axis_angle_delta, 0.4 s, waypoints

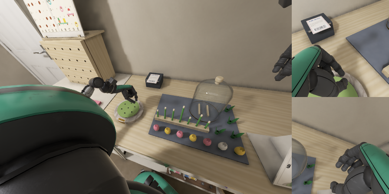R 565 -54 317, 0 0 -100, 100 0 0, 30, tips 15 24 125, 21 69 126, 4 70 125, -12 70 122, -28 72 109. L 350 397 96, 8 -48 -87, -98 -18 1, 0, tips 16 -37 123, 16 -57 124, 6 -43 73, -10 -40 65, -21 -39 58. Base. Head 42 38. Camera 127 58 500, 49 53 -70, 66 -74 -10

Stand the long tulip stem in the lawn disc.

right position: 0.0 0.0 0.0; gripper: 3.0; thumb: 0.0 0.0 0.0; index: 0.0 0.0 0.0; middle: 0.0 -0.1 0.0; ring: 0.0 0.0 0.0; little: 0.0 0.0 0.0
left position: 4.3 -12.4 5.0; rotation: 0.18 -0.02 -0.98 26.0; gripper: 0.8; thumb: 0.0 0.7 0.2; index: -0.1 -0.6 0.2; middle: 0.0 0.0 0.1; ring: 0.0 0.1 0.1; little: 0.0 0.0 0.1
base: 0.0 0.0 0.0
